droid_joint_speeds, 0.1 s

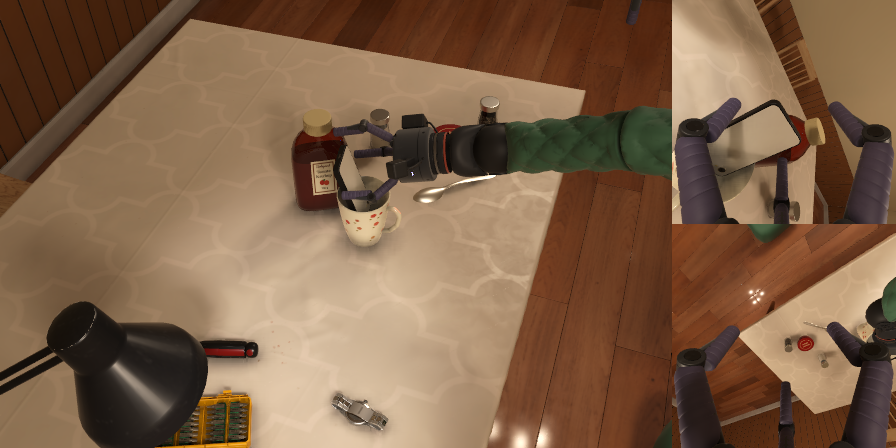R joints -9 16 16 75 -20 77 15, 553 -189 382, 0 0 -100, 0 100 0, 102. L joints -10 80 7 42 -138 37 38, 925 49 171, 96 17 -23, 23 3 97, 102. Torso joints 204. Camera 566 884 973, 29 -63 -72, -93 -37 -5

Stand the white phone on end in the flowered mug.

[0.00, 0.00, 0.00, 0.00, 0.00, 0.00, 0.00, 0.00, -0.03, -0.28, 0.19, 0.28, -0.11, 0.16, 0.17, 0.00, 0.000]
